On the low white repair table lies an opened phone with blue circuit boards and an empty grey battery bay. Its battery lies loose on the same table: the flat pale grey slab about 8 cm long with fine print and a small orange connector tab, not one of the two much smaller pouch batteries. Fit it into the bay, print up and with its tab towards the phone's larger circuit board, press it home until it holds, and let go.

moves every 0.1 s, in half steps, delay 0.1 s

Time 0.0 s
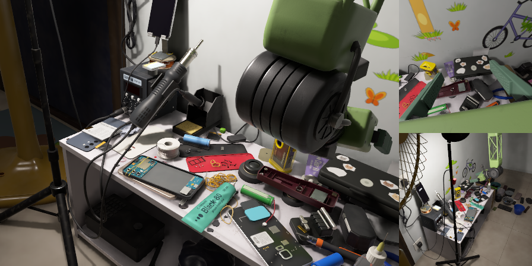C530 R568567364563550559575481436104e537421333

hold
B500500506
B500500521
B500500538
B500500548
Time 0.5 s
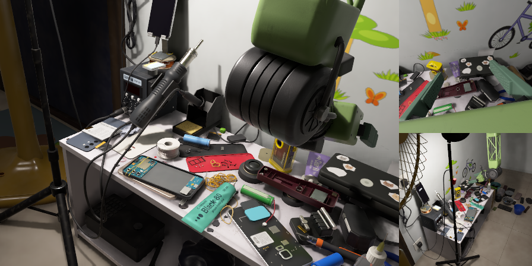C530 R562567371561550562577481439104e534421337

B500500547
B500500535
B500500516
hold
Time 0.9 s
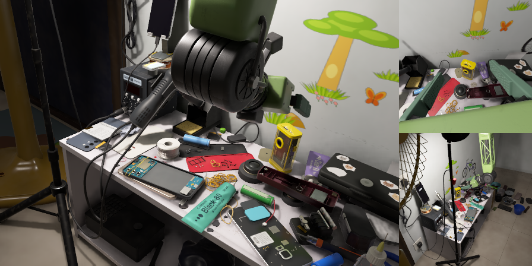C530 R542567390553550569584481449104e517421355

hold
hold
hold
R479500506492494501500
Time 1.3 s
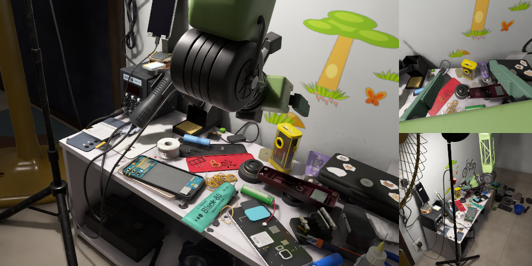C530 R543567390553550569584481449104e517421355

R459500513482490503500
R441498519476484504500
R431502521471480504500
R424500523469478503500
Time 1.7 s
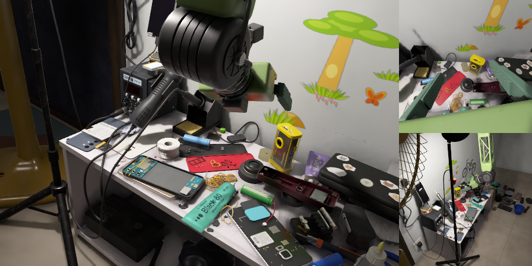C530 R533567393546560566588477460104e512415358

R423498525469476503500
R424498523469474503500
R424498523469474503500
R424498523470474502500
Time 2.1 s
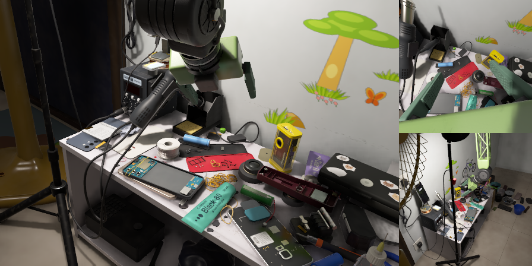C530 R516567398533575557594471483104e499405364

R425496522472474500500
R432496520471476497500
R439498518471476492478
R445498514470478489500
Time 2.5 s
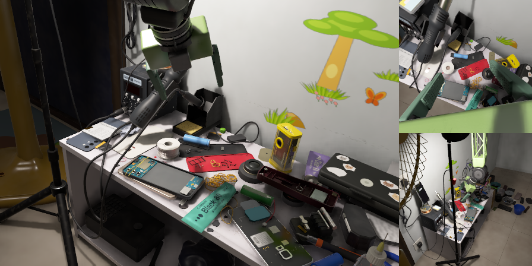C530 R501566402525586545595469507104e485397370

R450498514470480486500
R453496513472480487500
R454498512470480489500
R457496509472482493500
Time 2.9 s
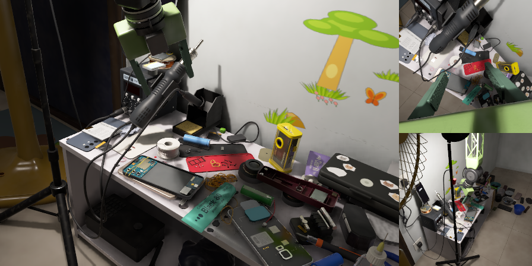C530 R489566405528592528588464532082e467392378

R458496510475484495500
R460496508477486499500
R458498510481486505500
R460498511484488507500
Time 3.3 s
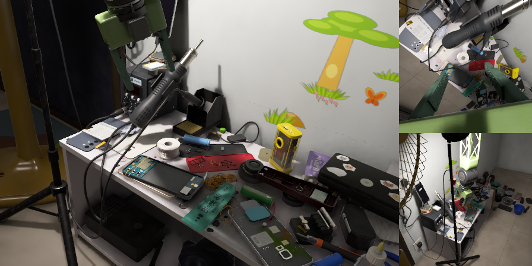C530 R481565407527595516583469546082e459391380

R463498511488488508500
R461496512491488511500
R463496511494488513500
R460496511496488515500
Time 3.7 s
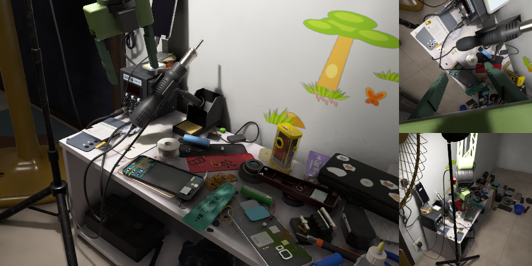C530 R471564410517598510580480556082e453389382

R451496516499484517500
R442496520504482521500
R436498525505480525500
R428500529508478528500
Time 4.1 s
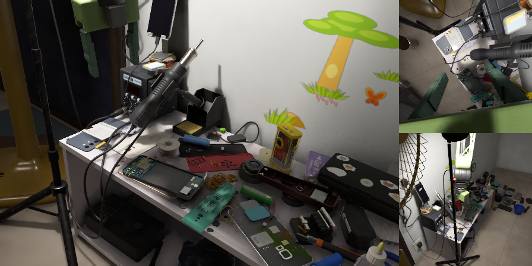C530 R461563413504599512575490565082e451388382

R425512532511478527500
R431530534515478525500
R447554534515482523500
R470580530510488519500
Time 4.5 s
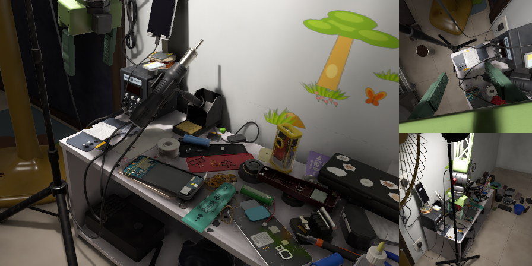C530 R446568421483597519565497576082e449392384

R488598524507492513500
R502598517504496508500
R508580512500500503500
R508556506
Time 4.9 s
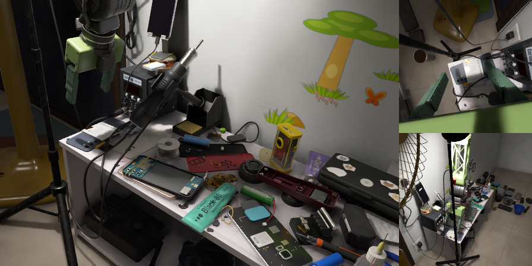C530 R444587425474594522561499579082e453412391

R505532504
R502516501
hold
hold
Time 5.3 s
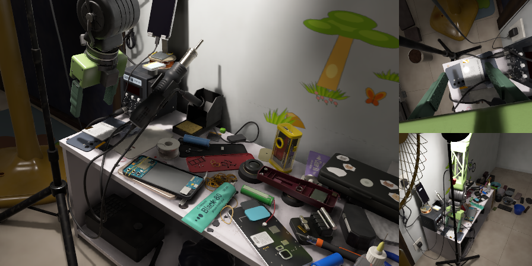C530 R444594426474594522562499579082e454420393

hold
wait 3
R503514503500500500491
R508528506
R511544509
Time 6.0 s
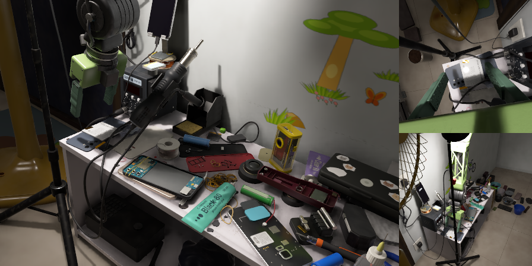C530 R445595427474594522562499579079e455423394

R511550509500498500500
R511552506
R507544501
R504532501
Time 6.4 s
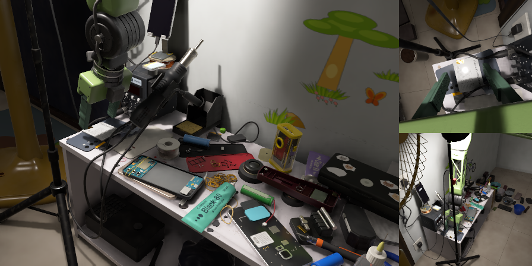C530 R447605428473594521561499579073e457431395

R503520500
hold
R500502500
hold
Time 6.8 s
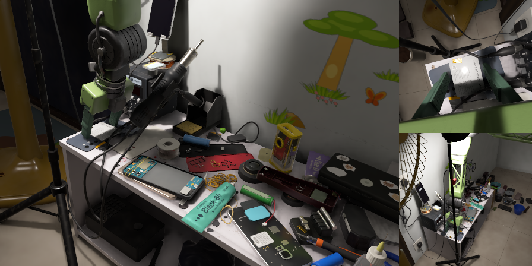C530 R448610428474594521561499579073e458436395

hold
R500500500500500500477
hold
hold
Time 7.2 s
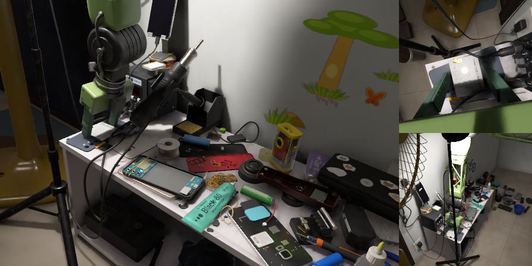C530 R447610428474594521561499579065e457436396

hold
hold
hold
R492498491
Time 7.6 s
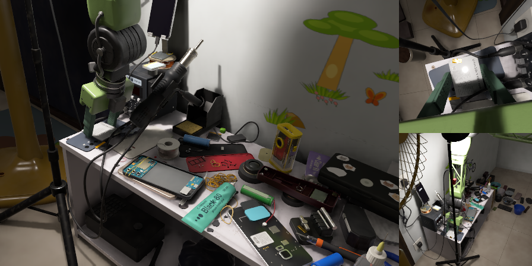C530 R447610428474594521561499579062e457436396

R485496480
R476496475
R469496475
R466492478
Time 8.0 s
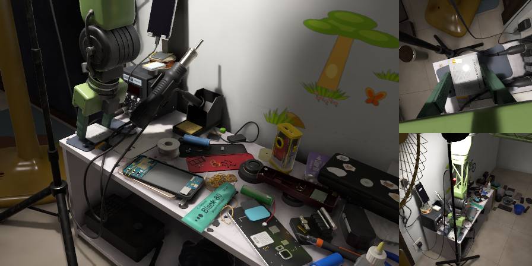C530 R444609424474594522561499579063e456435396

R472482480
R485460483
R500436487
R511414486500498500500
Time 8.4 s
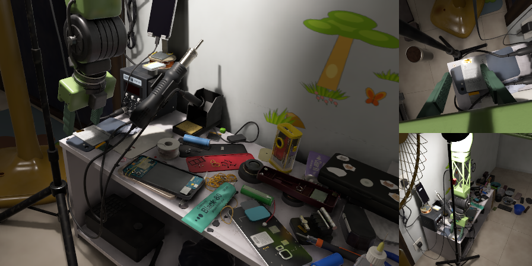C530 R439602420474594522561499579063e452430396

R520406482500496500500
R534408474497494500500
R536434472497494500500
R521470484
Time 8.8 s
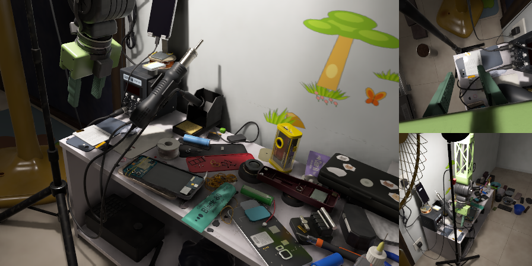C530 R446582415473594520558499581050e457408388

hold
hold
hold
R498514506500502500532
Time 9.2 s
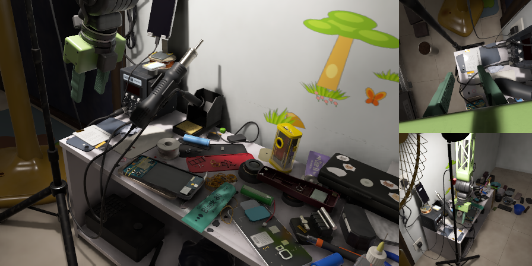C530 R446581414473594520558499581050e458407388

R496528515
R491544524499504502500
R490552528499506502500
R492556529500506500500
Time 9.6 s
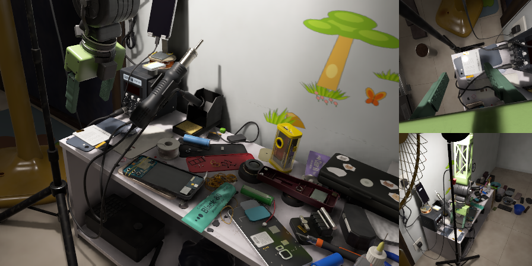C530 R445588418473594520560500580082e457413390

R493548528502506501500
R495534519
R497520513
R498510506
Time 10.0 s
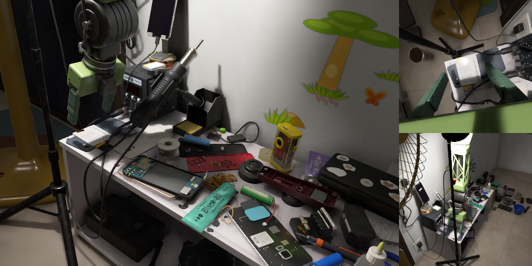C530 R444597423473594521562500578082e455423394

hold
hold
hold
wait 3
R500516500500500500486
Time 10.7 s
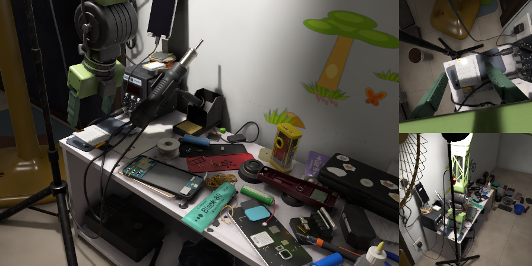C530 R443598424473594521562500578082e455425394

R500534500
R500546500
R503546500499502502500
R501540498
